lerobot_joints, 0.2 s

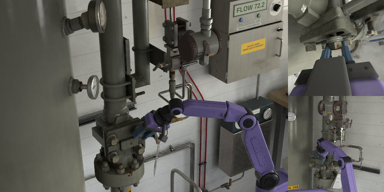R joints -46 25 16 64 -24 64 78, 580 195 1310, 67 -14 -73, -63 -63 -46, 31. Camera 150 1709 2285, 23 -86 -46, -97 -25 -3
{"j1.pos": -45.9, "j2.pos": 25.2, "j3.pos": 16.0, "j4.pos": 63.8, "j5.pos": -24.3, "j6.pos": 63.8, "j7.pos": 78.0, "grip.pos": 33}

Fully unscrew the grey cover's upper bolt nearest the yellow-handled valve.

{"j1.pos": -45.4, "j2.pos": 23.8, "j3.pos": 18.9, "j4.pos": 60.1, "j5.pos": -25.9, "j6.pos": 68.7, "j7.pos": 76.1, "grip.pos": 23}
